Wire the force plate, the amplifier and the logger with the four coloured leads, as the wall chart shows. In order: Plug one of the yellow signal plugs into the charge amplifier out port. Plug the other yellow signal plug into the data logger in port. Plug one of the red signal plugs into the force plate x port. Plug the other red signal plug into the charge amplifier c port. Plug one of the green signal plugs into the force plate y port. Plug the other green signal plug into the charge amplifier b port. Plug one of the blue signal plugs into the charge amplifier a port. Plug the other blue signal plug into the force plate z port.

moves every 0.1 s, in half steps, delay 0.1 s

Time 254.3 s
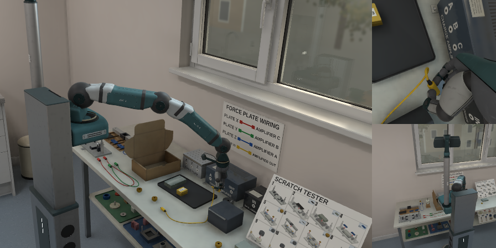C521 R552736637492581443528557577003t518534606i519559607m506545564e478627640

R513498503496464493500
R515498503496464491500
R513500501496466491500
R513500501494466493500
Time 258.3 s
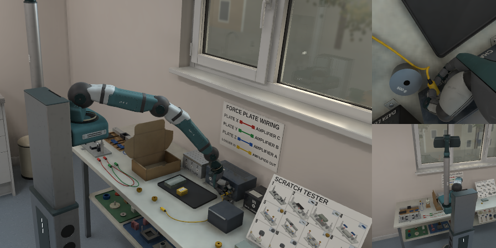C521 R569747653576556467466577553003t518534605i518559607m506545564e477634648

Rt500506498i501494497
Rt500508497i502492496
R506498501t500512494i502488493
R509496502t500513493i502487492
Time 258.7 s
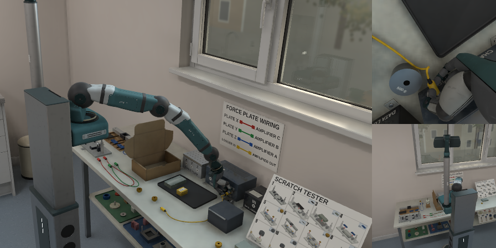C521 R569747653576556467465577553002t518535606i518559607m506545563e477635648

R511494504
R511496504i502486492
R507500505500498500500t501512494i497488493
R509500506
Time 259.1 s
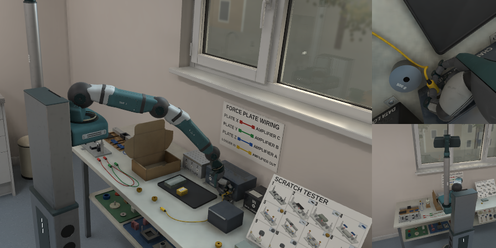C521 R570747653576556468465577553001t518536605i518559608m506545563e476636648

R516494507
R514492507
hold
R514494507
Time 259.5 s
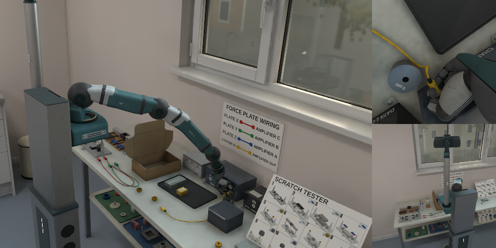C521 R570748653576556468465577552001t519536605i518558608m506545563e476637648

hold
R512494508
R511496506
R509494504
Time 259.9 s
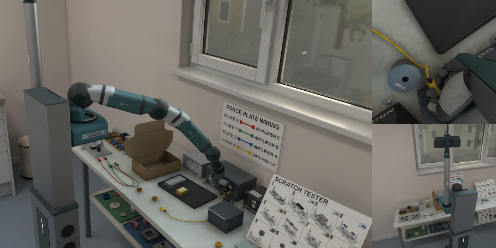C521 R570748653576556468465578552001t519536605i519558608m506545563e476638648

hold
hold
R507494503
R504492499
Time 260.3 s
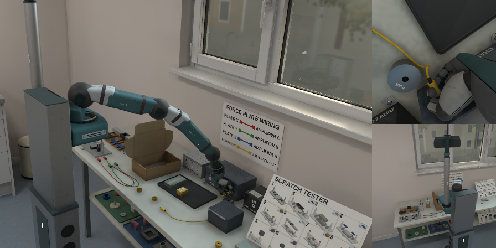C521 R570748653576556468465578552001t519536605i519558608m506545563e476637648

R502492500
R500494498
hold
R498496500
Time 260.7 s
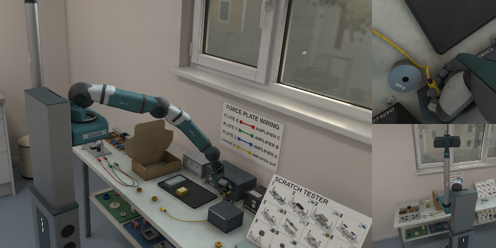C521 R570747653576556468465578552001t518536605i518559608m506545563e477636648

R498496500
R500496498
hold
hold
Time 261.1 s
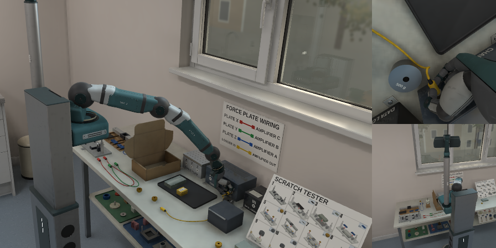C521 R570747653576556468465578552001t517536605i518559608m506545563e477635648

R501498504t502509496i502489494
R503498505t501503499i501496498
Rt500499500i500501500
Rt500496501i500503500
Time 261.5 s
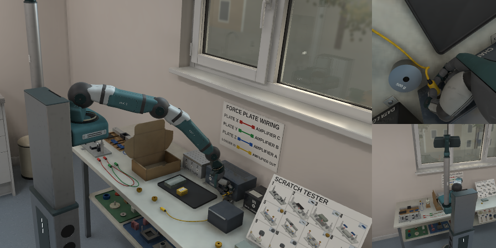C521 R570747653576556468465578553002t518535605i519560609m506545563e476636648

Rt500495501i499504500
R502498502
Rt500499500
Rt500500499
R500498502t500499499i500503499m500500502
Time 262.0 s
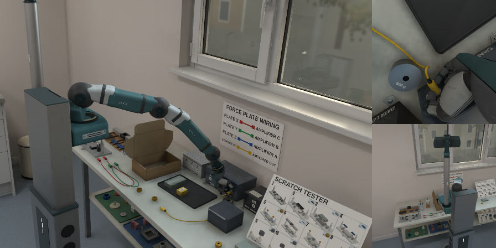C521 R570747653577556468465578552008t517531606i518564609m506545563e476636648

R493494506t500498500i500502499m500498505
R483486508500500500500t500498501m500497507
R473474510500498500500t500498501m500499509
R471462506m500501508
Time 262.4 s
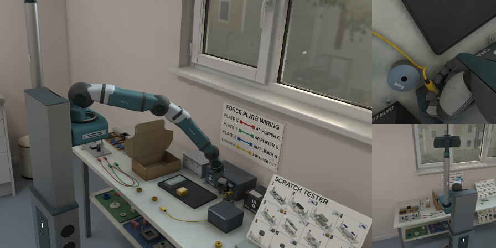C521 R568744654577556469465578552010t518529606i518566608m506542569e477628649

R476446501502504500500m500501504
R481434496504510499500
R479430488508518498500
R473432481512526497500
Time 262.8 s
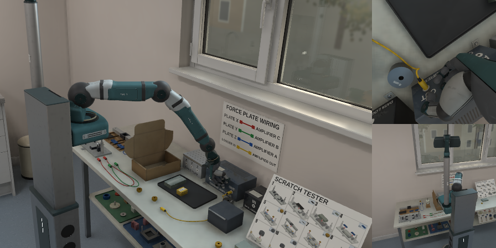C521 R563732654576555467469577556011t518528606i518566608m506543575e477610649

R471436478515532495500
R469438478515532495500
R469442478515532495500
R471446478517532494500
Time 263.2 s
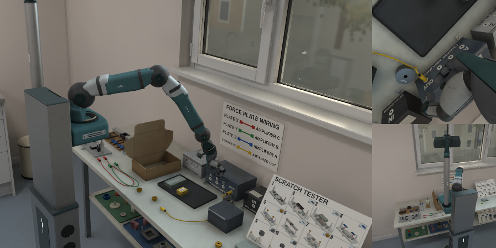C521 R556718650569557456486571570011t518528606i518566608m506543575e473593647

R471448478517530494500
R471446478518530496500
R471446478518530496500
R471446478517530494500
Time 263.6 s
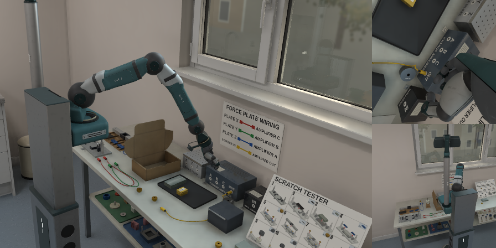C521 R549706645560561448507561579011t518528606i518566608m506543575e467580644

R473448477517530494500
R472448475517530494500
R470448476517530494500
R473448477519530494500
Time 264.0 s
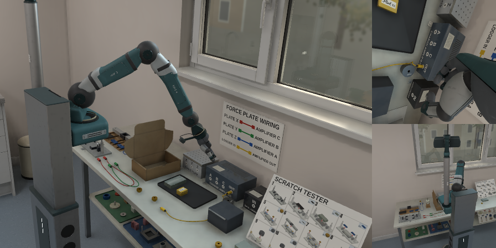C521 R542694640551565444528549583011t518528606i518566608m506543575e460569641

R473450477519530494500
R472450475519530494500
R470448476517528494500
R470448476519528494500
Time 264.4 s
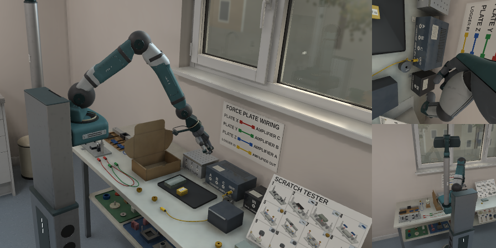C521 R535683635541571444549535580011t518528606i518566608m506543575e451559638

R472448475519530494500
R472450475519528494500
R475454477517526494500
R477458478517524494500
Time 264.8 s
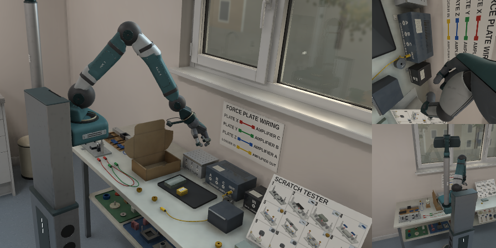C521 R529672630533578447567520571011t518528606i518566608m506543575e441551636

R480466482513520495500
R485476487509514496500
R494486491
hold
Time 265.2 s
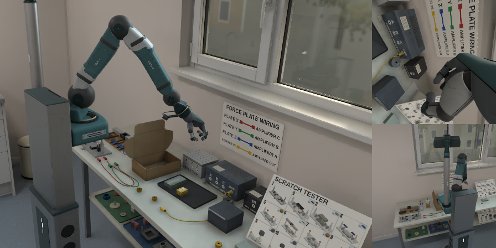C521 R525666628529581450576511563011t518528606i518566608m506543575e435548635

R502500498500500500500
hold
hold
B500500503
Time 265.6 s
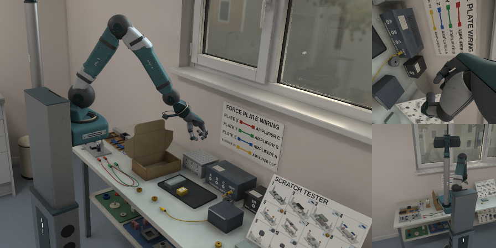C521 R525665627529581450577511563011t518528606i518566608m506543575e435548634

B500500509
B500500517
B500500524
R498500502 B500500530
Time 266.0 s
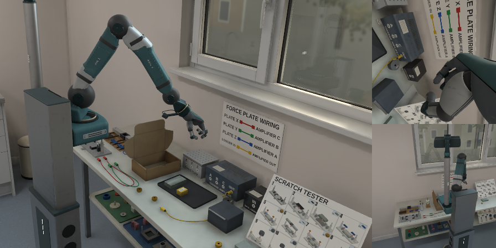C521 R525665634532581451574511567011t518528606i518566608m506543575e435548637

B500500536
B500500542
B500500548
B500500554
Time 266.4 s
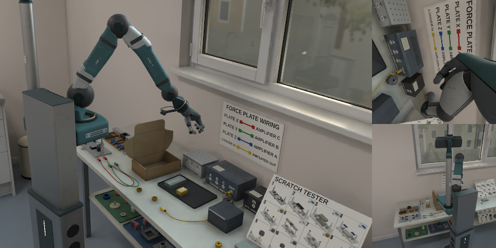C521 R522665652537581456565511576011t518528606i518566608m506543575e433548643

B500500559
B500500563
B500500568
R498500502 B500500571
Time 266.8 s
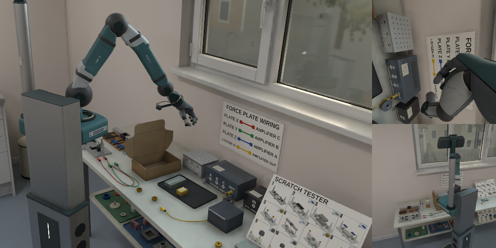C521 R515665678545581464549511587011t518528606i518566608m506543575e428548653

B500500574
B500500577
B500500579
B500500582
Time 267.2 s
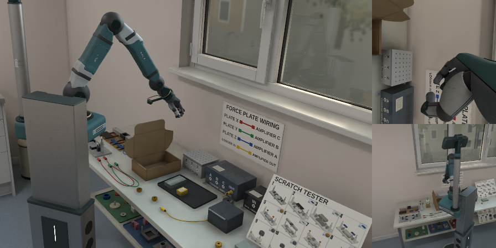C521 R498665708553581476527511596011t518528606i518566608m506543575e421548663

B500500582
B500500584
B500500583
B500500584
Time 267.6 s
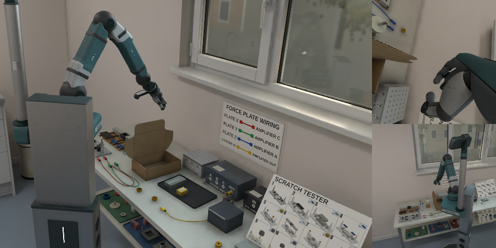C521 R474665735557581490502511599011t518528606i518566608m506543575e410548672

B500500582
B500500581
B500500579
B500500575
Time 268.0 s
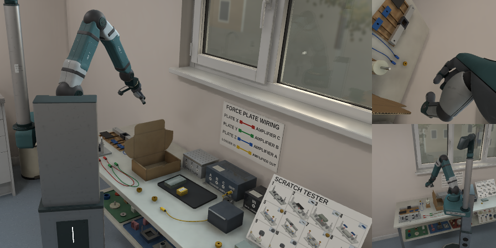C521 R444665754558581504477511597011t518528606i518566608m506543575e398548677

B500500572
B500500569
B500500565
B500500560
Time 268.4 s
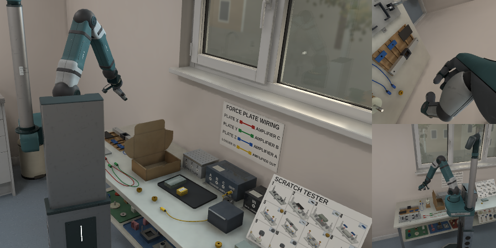C521 R415665764556581516457511590011t518528606i518566608m506543575e386548679

R500498500 B500500555
B500500550
R500500500 B500500544
B500500538
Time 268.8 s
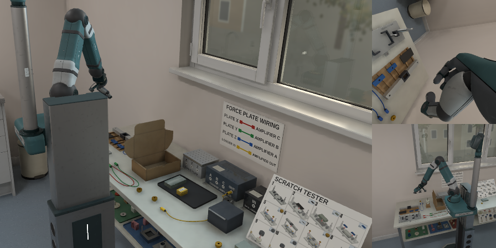C521 R393665768553581525444511582011t518528606i518566608m506543575e378547679

B500500532
R502500500 B500500525
B500500519
B500500512
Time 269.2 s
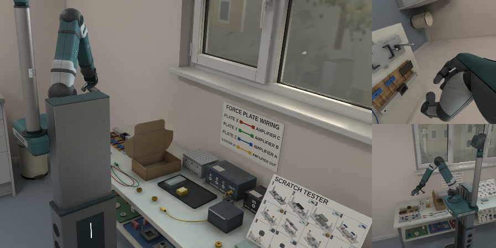C521 R382665768550581529437511577011t518528606i518566608m506543575e374548679

R500500502 B500500506
B497500501
R500500500 B491500499
B483500499
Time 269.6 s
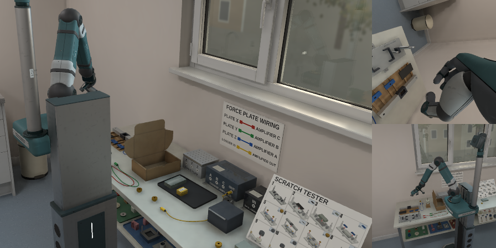C521 R381666768550581529437512576011t518528606i518566608m506543575e374548677

B475500499
B468500500
B461500500
B455500500
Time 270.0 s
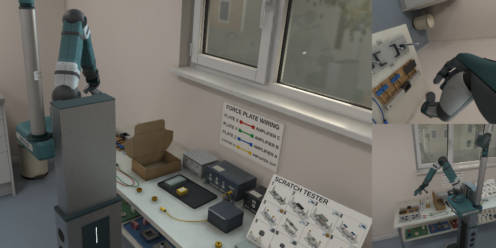C521 R390665757550581529437512576011t518528606i518566608m506543575e383548667

B449500500
B444500500
B439500499
B436500499
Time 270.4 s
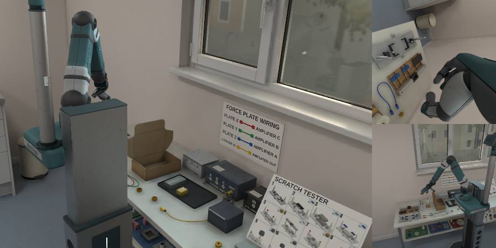C521 R407665739550581529437512577011t518528606i518566608m506543575e399548649

B434500500
B431500500
B429500500
B430500500
